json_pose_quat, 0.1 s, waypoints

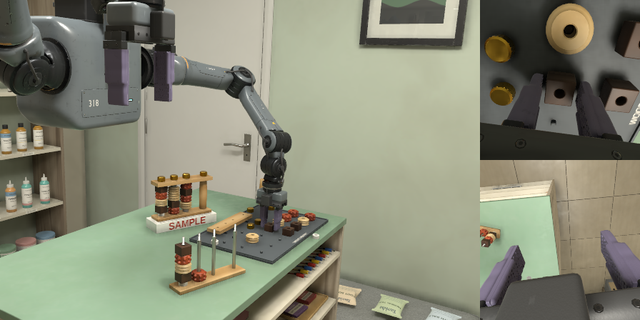R 511 -428 515, 0 0 -100, 0 -100 0, 94. L 390 438 30, 0 0 -100, 99 -14 0, 41. Base. Camera 926 -977 563, -41 89 -20, 90 43 4
{"right": {"position": [0.511, -0.428, 0.515], "rotation": [0.000, 1.000, 0.000, 0.000], "gripper": 0.094}, "left": {"position": [0.390, 0.438, 0.030], "rotation": [0.001, -0.754, -0.657, -0.002], "gripper": 0.041}, "base": [0.000, 0.000, 0.000]}

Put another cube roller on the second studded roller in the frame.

{"left": {"rotation": [-0.002, -0.755, -0.655, 0.001], "gripper": 0.001}, "base": [0.001, 0.000, 0.000]}
